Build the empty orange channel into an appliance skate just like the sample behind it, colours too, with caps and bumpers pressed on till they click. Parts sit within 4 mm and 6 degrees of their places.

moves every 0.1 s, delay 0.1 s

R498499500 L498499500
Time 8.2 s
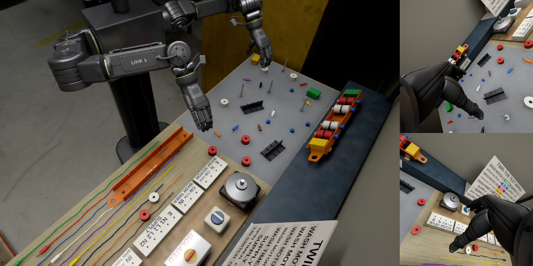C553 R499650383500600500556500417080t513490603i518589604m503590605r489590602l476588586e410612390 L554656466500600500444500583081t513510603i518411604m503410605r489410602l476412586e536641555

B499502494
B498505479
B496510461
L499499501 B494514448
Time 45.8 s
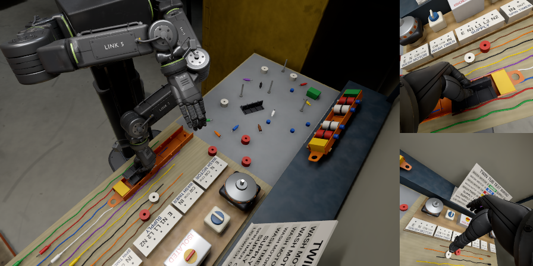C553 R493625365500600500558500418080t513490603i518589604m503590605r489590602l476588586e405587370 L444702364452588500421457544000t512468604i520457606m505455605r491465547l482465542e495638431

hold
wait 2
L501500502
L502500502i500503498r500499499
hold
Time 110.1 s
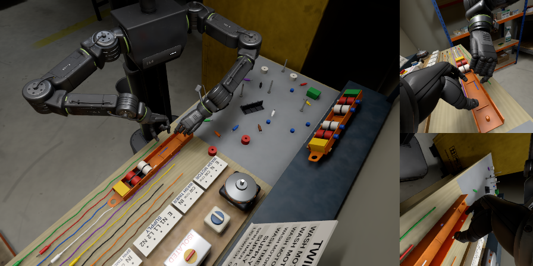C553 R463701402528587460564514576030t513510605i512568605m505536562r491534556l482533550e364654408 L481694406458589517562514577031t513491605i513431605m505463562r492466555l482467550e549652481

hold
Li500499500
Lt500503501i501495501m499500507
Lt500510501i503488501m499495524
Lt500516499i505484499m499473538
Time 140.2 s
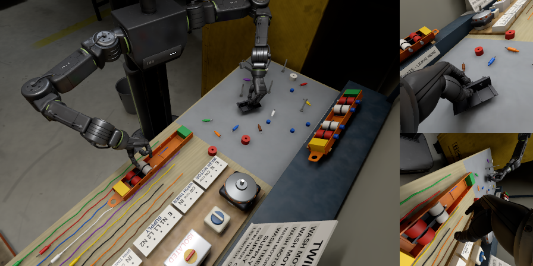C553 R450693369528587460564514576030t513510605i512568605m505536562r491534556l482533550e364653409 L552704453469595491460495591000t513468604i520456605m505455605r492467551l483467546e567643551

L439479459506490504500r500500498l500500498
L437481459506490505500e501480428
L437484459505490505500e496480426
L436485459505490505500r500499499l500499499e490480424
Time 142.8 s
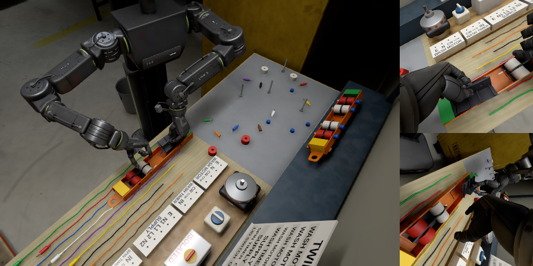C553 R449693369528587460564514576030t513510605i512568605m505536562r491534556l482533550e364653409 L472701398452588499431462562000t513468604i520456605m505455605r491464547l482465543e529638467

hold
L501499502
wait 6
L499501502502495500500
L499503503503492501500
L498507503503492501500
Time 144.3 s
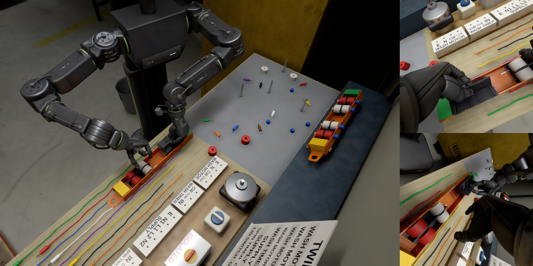C553 R449693369528587460564514576030t513510605i512568605m505536562r491534556l482533550e364653409 L472705399452588497426461554000t513468604i520456605m505455605r491464547l482465543e528641466

L500509500496500492500e494513496
L498508502494500490500e492512495
L497506503493501488500e493513496
L495506504492501486500e489513494
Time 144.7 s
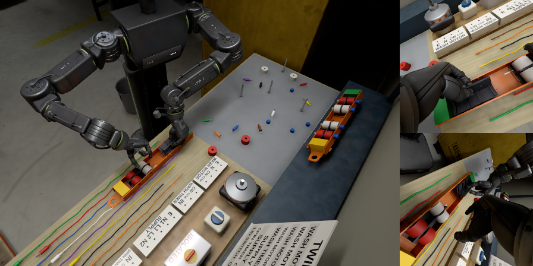C553 R449693369528587460564514576030t513510605i512568605m505536562r491534556l482533550e364653409 L472708398459591493423469555000t513468604i520456605m505455605r491464547l482465543e526645464

L494505505491501484500e487513493
L493505505490501482500e482504492
L493505505490501482500e476494490
L494504504491501484500e476486491
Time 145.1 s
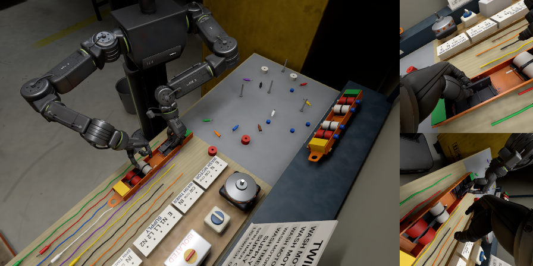C553 R450693369528587460564514576030t513510605i512568605m505536562r491534556l482533550e364653409 L471710399475596485420489558000t513468604i520456605m505455605r491464547l482465543e522647462

L495503504492501487500e476482492
L496502502
L497501500
L498501499498500499500
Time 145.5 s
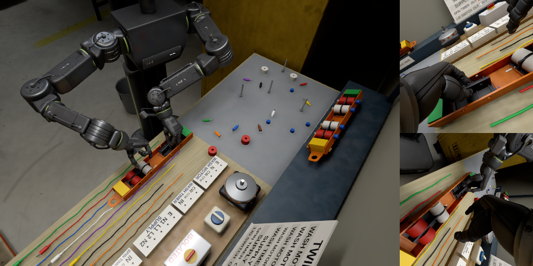C553 R449693369528587460564514576030t513510605i512568605m505536562r491534556l482533550e364653409 L469711400488597478420504560000t512468604i520456605m505455605r491464547l482465543e516642460

L499501500498500501500e501506500
L500502502496500502500e505509501
L501503503496500504500t501493498i499505498m500503499
L501503503495500504500t500498499i500502499m500501499e510511503
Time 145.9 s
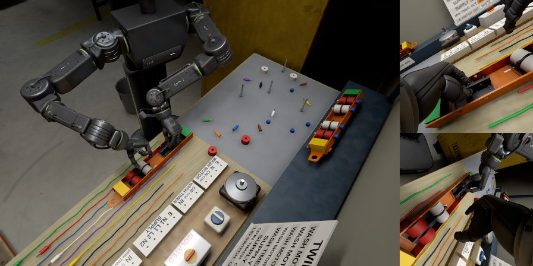C553 R450693369528587460564514576030t513510605i512568605m505536562r491534556l482533550e364653409 L469712399487596475420505559000t512468604i520456605m505455605r491464547l482465543e517644460

L501502503496500504500t500501500i500499500m500499500
Lt500501500i500498500
Lt500502500i500498500m500498500
Lt500503500i500498500m500498500
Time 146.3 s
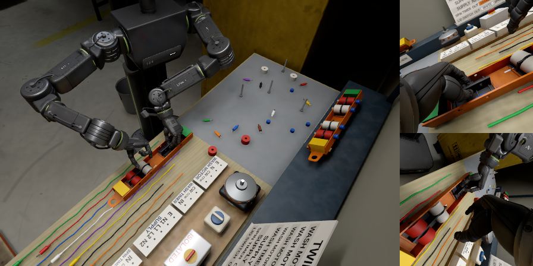C553 R450693369528587460564514576030t513510605i512568605m505536562r491534556l482533550e364653409 L469713400484594471420504559003t512469604i520454605m505453605r491464547l482465543e519646461

L501500501t500505500i500493500m500494500r500500501l500500501
L501500501m500492500r500502503l501502502
Lm500491500r500501505l500501504
Lm501491501r500501503l500501503
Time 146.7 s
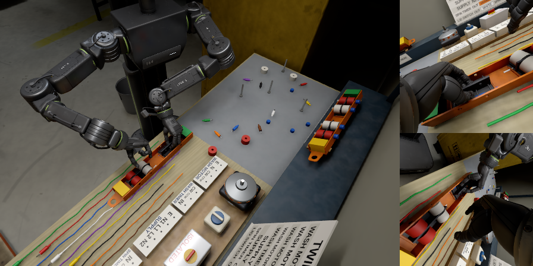C553 R449693369528587460564514576030t513510605i512568605m505536562r491534556l482533550e364653409 L469713400484594471420504559012t512474604i520447605m505451603r492466549l482466544e519646461

Lt501502501m501490502r500500502
Lm501490503r500500502l500500501
Lm501489504l500500501
Lt500503501m501488504r500500502l500500501
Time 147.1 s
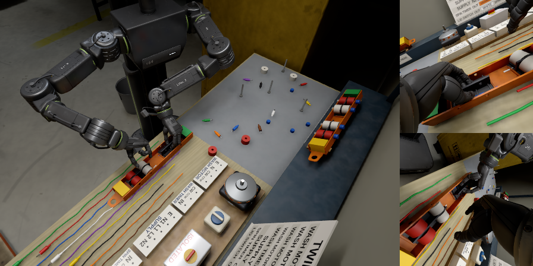C553 R449693369528587460564514576030t513510605i512568605m505536562r491534556l482533550e364653408 L469713400484594471420504559013t513473604i520446605m505450603r492466552l482467547e519646461

Lm500487504r500500502l500500501
R502499501t500498500i500502500 L502498499t500504501l501500501
R510500503504503501500 L502490499m500487504r500500502l501500501
R521501506508507501500 L503481500m501486503l500500501e501485501
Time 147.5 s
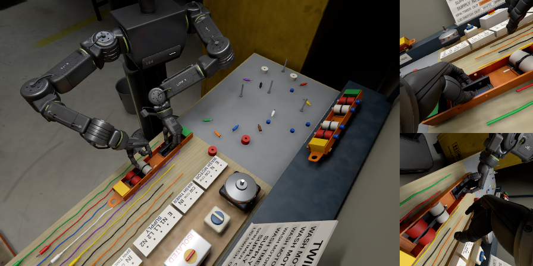C553 R450693369528588461564513575032t513509605i512570605m505536562r491534556l482533550e364653408 L469712400484594471420504559015t513475605i520446605m505448605r492466555l482467548e519646461

R533502510513511502500 L507472503t500503500l500500501e506476504
R541503512516514502500e530502484 L513467509500500500500t500499499m500494501l500500501e510469507
R545503514518516502500 L525466519m500505499e523465515
R547503514518517502500 L538470529m500509498e530455523
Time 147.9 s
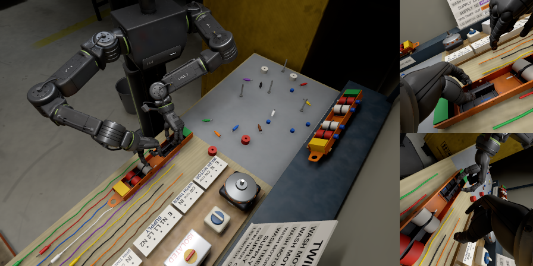C553 R461695372521594472574504567033t513508605i512570605m505536562r491534556l482533550e373654404 L472703401484594471419504559021t513476604i520446605m506438607r492466556l482467550e523637463

R549502514518517502500 L548476536m500508498e534449531
R549502513519517502500 L555482541e538454537
R549503513519517502500 L558487543e543467542
R549503513519517502500 L559491544e550484547
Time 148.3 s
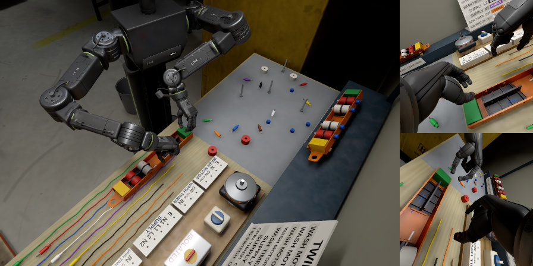C553 R476696376515598489585493552033t513508605i512570605m505536562r491534556l482533550e385655399 L488697413484594470420505559017t513475604i520446605m506446605r492466556l482467550e535623474

R548503513519517502500 L559493544
R548503512519517502500 L559494544
R548503513519517502500 L558494543m500501500e546497560
R548504513519517502500 L555494541e540497562
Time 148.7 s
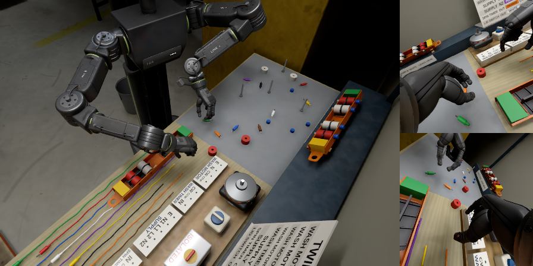C553 R491697380511599508593487534033t513508605i512570605m505536562r491534556l482533550e397657397 L507694426484594470420505559017t513475604i520446605m506446605r492466556l482467550e551621491

R548504513519517502500 L546495535e531498556
R547505513519517502500 L535495527e522499545
R547505513518517502500 L521496517
R546505513518517502500
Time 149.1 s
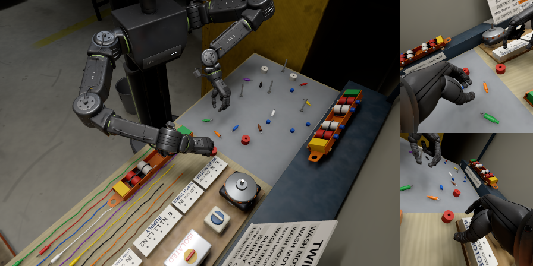C553 R506699385512596526598485513033t513508605i512570605m505536562r491534556l482533550e410658397 L519693435484594471420504559016t513475604i520446605m506447605r492466556l482467550e559621507

R546506513519517502500 L504499504
R545507513519518502500
R545507514519518502500
R545508515519518502500e539507511
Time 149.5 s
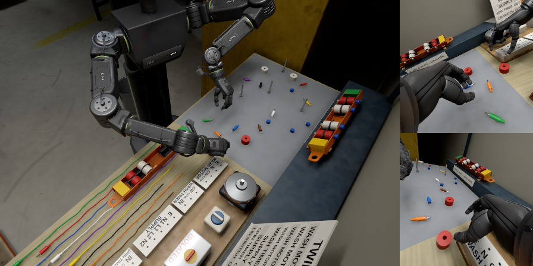C553 R521701389515589543599487491033t513508605i512570605m505536562r491534556l482533550e423661399 L520693436484594471419504559016t513475604i520446605m506447605r492466556l482467550e559621508

R545509516519517502500e538507514
R544511517518517502500
R541513518518517502500
R537515519517516502500
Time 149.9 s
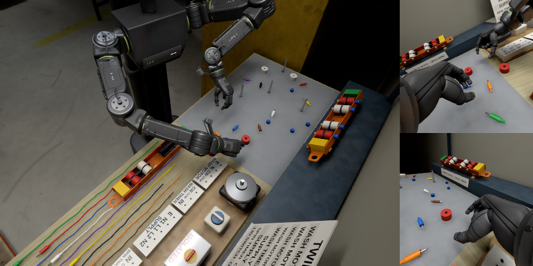C553 R535703395522579557596494472033t513508605i512570605m505536562r491534556l482533550e434663403 L520693436484594471419504559016t513475604i520446605m506447605r492466556l482467550e559620508

R528517519514513501500
R519516518510510501500
R510512513
hold
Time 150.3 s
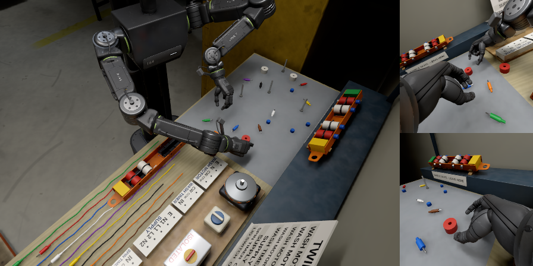C553 R543708400528571564592500460033t513508605i512570605m505536562r491534556l482533550e440667407 L521693436484594471419504559016t513475604i520446605m506447605r492466556l482467550e559620508

hold
hold
R499500502
hold
hold
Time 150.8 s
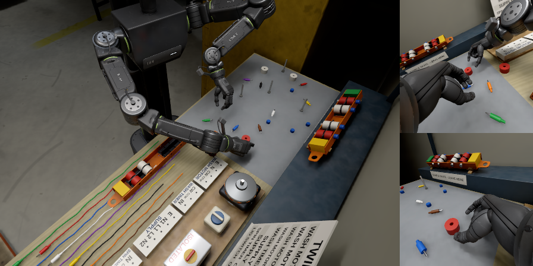C553 R544709401529571564591500459033t513508605i512570605m505536562r491534556l482533550e440668407 L521693436484594471419504559016t513475604i520446605m506447605r492466556l482467550e559621508

hold
hold
hold
L498499500
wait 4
R501504505500500499500 L510501502503502496500t500504500i500496500m500496500
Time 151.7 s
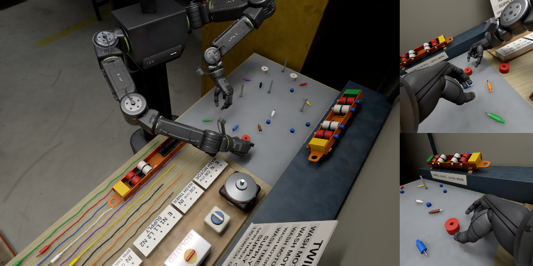C553 R544709401529571564591500459033t513508605i512570605m505536562r491534556l482533550e440668407 L520693436484594471419504559016t513475604i520446605m506447605r492466556l482467550e559620508

R502508509 L522503504506504492500
R504512513 L536505505510505487500
R505513515 L545506506513507484500e500491512
R505514515 L550506507515508482500e501494512
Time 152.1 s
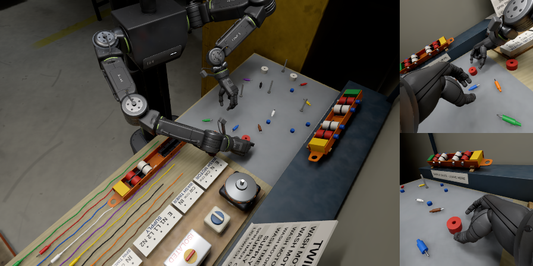C553 R545712404529571564591500459033t513508605i512570605m505536562r491534556l482533550e441670408 L530694437493598480423508564024t513479604i520443605m506443605r492466556l482467550e560619511

R505513514t500503500i500498500 L552506508516508481500e504501512
R504512512t500505500i500495500 L553506508516508480500e505504511
R503509510 L553506508516508480500e506509509
R501506507t500504500i500495500 L554506508516508480500e506511508
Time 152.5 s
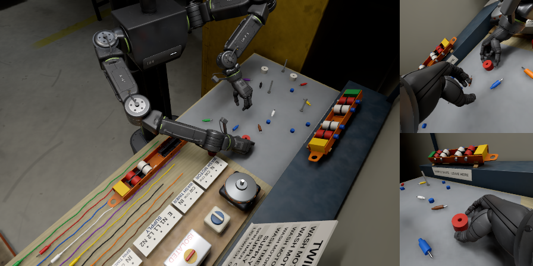C553 R547717408529571564591500459027t513512605i512566605m505536562r491534556l482533550e442672409 L547697440513599497431511572024t513479604i520443605m506443605r492466556l482467550e561620515

R500502504t500504500i500495500 L553507508516508480500e506510507
Rt500504500i500495500 L553507508515508480500e506513506
Rt500504500i500494500 L553508508515509480500e506514505
Rt500504500i500494500 L553508508515509480500e507519505
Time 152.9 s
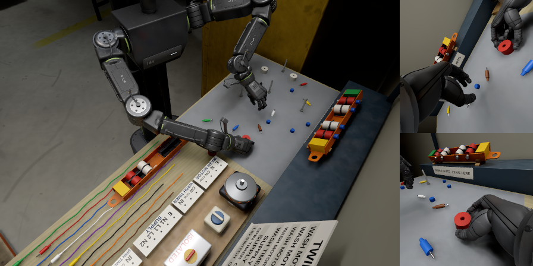C553 R547717409529571564591500459021t513515605i513562606m505536562r491534556l482533550e443672410 L565699442533594511441512580024t513479604i520442605m506443605r492466556l482467550e563623518

Rt500504499i501495499 L553509508516509480500e508523506
Rt501512498i502489497m500500498r500500498l500500499 L553509509516508480500e508524506
Rt501519495i502482494m500500497l500500498 L553510509516508480500e507524505
Rt501520495i502482495r500500497 L553511510515508480500e507527506
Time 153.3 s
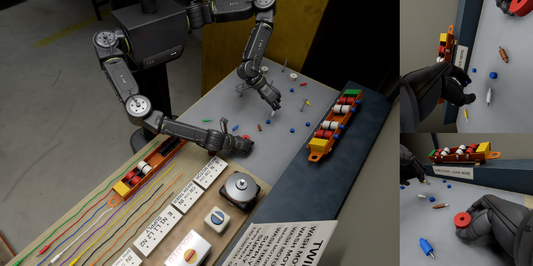C553 R547717409529571564591500459019t513516604i513559605m505536560r491534554l482533549e443672410 L583701445553581522451508587024t513479604i520442605m506443605r492466556l482467550e566630520

Rt501521495i502481495m500500497l501500498 L552512510515509480500e506528505
Rr500500498l501500498 L551514511515509480500e506531507
Rm500500497r500500498 L548515511514508481500e505532506
Rt502520495r500500498l500500498 L541516511511506484500e504529507
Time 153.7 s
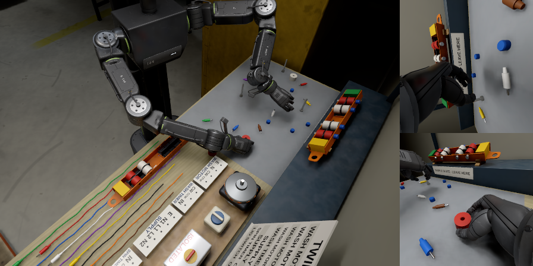C553 R547717409529571564591500459018t513517604i512559605m505536557r491534552l483533546e443672410 L600705449571564529460503592024t513479604i520442605m506443605r492466556l482467550e568639523

L531514510508505489500e503526507
Ri503481494m500500498r500500498l500500498 L519510507505503493500e502520506
Le501512503
hold
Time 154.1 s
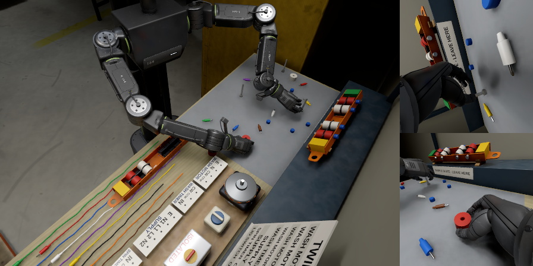C553 R547717409529571564591500459018t513517604i512559605m505536555r492534550l482533544e443672410 L609709451578555531464499593024t513479604i520442605m506443605r492466556l482467550e568645525

Rm500501498r500501498l500501499
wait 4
L498499500
R497499500
hold
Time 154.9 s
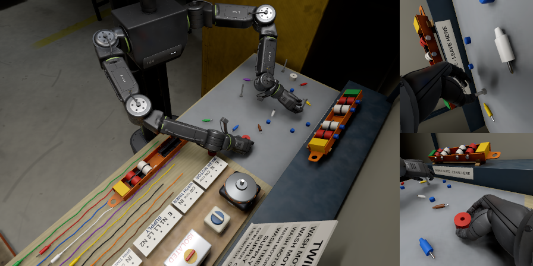C553 R547717409529571564591500459019t513517604i512559605m505537553r492535548l482534543e443672410 L609709451578554530464500593024t513479604i520442605m506443605r492466556l482467550e568646525

hold
R498499501
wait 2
R498489501 L505502504
R497480501498499499500 L511506506499501500500
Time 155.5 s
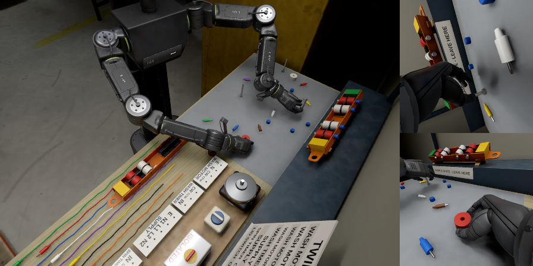C553 R547717409529571564591500459019t513517604i512559605m505537553r492535548l482534543e442672410 L609709451578554530464500593024t513479604i520442605m506443605r492466556l482467550e568646525

R491473501493496498500 L517510509e501511507
R484472502488492496500e483478483 L519512509t500498500i500503500m500503500e500513507
R475473502483490495500e473477480 L517511508t500496500i500505500m500505500
R469475501481488494500t500520495r500501499l500501499 L514509507t500496500i500505500m500505500
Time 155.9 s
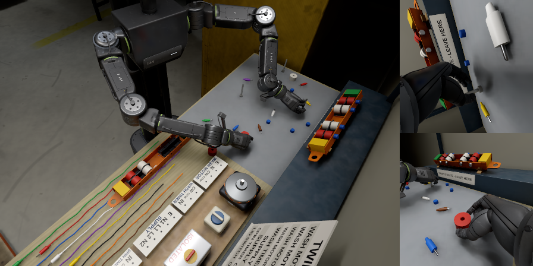C553 R544709409528576558593493465019t513517604i512559605m505537553r492535548l482534543e437666405 L615713454578555529465500594020t513477604i520445605m506445605r492466556l482467550e569649528

R464479502479487493500 L509505505t500496500i500505500m500505500
R461481502479487493500 Lt500497500i500505500m500505500
R460483502479486493500 Lt500497500i500506500m500505500
R459485502479486494500 Lt500497500i500506500m500505500
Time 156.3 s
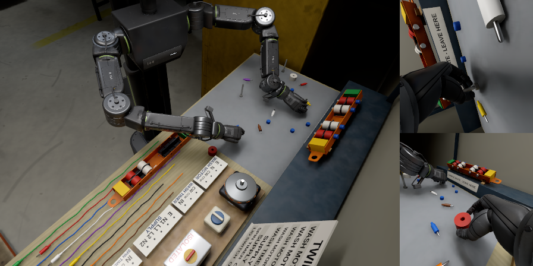C553 R533703409527586543596479481019t512517604i512559605m505537553r492535547l482535542e425660399 L618714455579555529465500594010t513473604i520451606m506451605r492466556l482467550e569650528

R459486503479486494500 Lt500496500i500506500m500505500
R459488503479487494500e462487493 Li499505500m500505500
R459489503479486493500 Lt500499499i499502499m500501499
R458490503479486494500 Lt501494498i499503498m499502498r500500499
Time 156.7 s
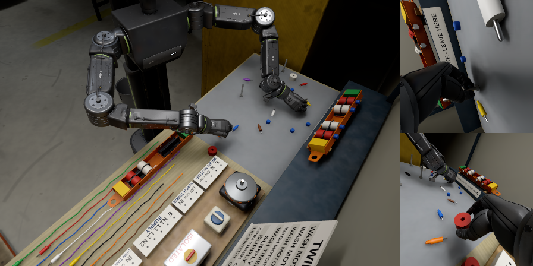C553 R520700409528592526596470500019t512517604i512559605m505537553r492535547l482535542e412656396 L618714455579555529465500594005t513472605i520455606m506455606r492466556l482467550e569650528

R458491502478486494500 Lt501488496i499505497m499504497r500500497l501500498
R458491502478487494500 Lt502487496i499503498
R458492502479487493500 Lt502486496i499504498m500506498
R458493503479486493500 Lt502488497i499503499m500505499r500500498l500500498
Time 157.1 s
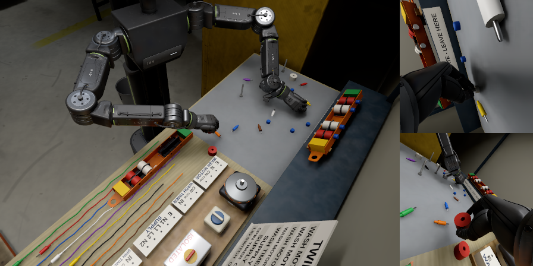C553 R508697408533594508592466521019t512517604i512559605m505537553r492535547l482535542e399654396 L617714455579555529465500594002t512472604i520458605m505456605r492466553l482467548e569650528

R457495503479486494500 Lt502490498i500502499m500504499r500500498
R457496503478486494500 Lt502490497r500500498l500500498
R457497502478487494500e458497511 Lr500500498l500500498
R458497502479487494500 Lr500500498
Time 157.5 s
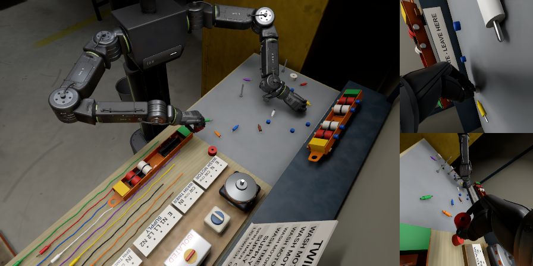C553 R495696408539592492585467542019t512517604i512559605m505537553r492535547l482535542e385654399 L617714455579555529465500594002t512472605i520458605m506456606r492466551l482467546e569650528

R458499502479487494500
R457501502479486494500 Li499501499r500499498l500499499
R457503502478486494500
R458506502478487493500
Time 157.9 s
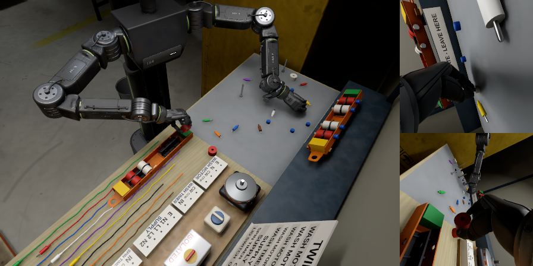C553 R482696408548585477575474560019t512517604i512559605m505537553r492535547l482535542e371653404 L617714455579554529465500594002t512472604i520458605m506456606r492466549l482466544e569650528

R461511502479487494500t502520495r500501500
R466516502480488494500
R476521501485491496500
R486523501491494497500 Lt503489497m499504497r500499499l500499499
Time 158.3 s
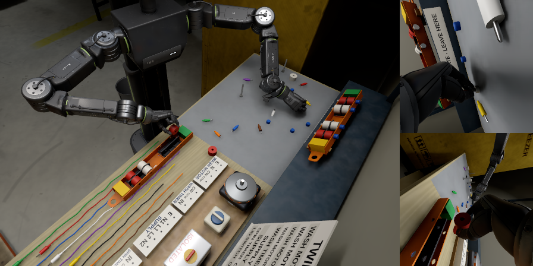C553 R471700408557575467565483574019t512517604i512559605m505537553r492536547l482535542e360654411 L617714455579554529465500594002t512472604i520458605m506456606r492465548l482466544e569650528

R494518501
hold
hold
R499501501499500501500
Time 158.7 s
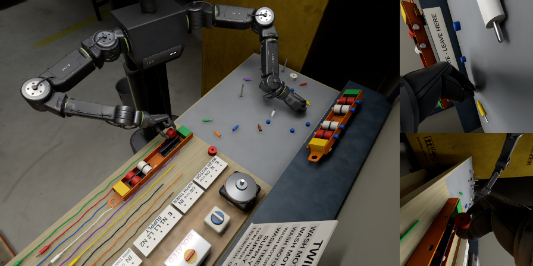C553 R470704408559573466563485576019t512517604i512559605m505537553r492536547l482535542e359656412 L617714455579554529465500594002t512472605i520458605m505456605r492465547l482465543e569650528

hold
hold
R500500500500500500500
hold
